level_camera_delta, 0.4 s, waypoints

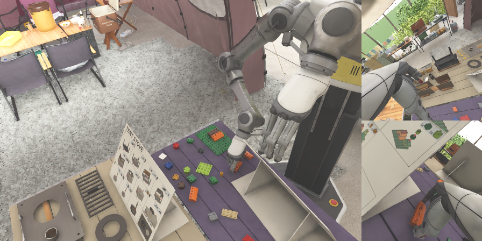R 191 1035 806, 0 100 0, -62 0 -79, 40, tips 12 12 134, 16 90 136, 7 47 80, -11 44 71. L 187 432 415, 0 100 0, 68 0 73, 104, tips 9 10 133, 25 -112 135, 7 -113 135, -11 -113 131. Base. Camera 1057, -5 67 74, 100 7 0

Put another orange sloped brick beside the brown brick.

R500500500500500500484t501516498i502483498m500500496r500500497 L500500500 B500500500
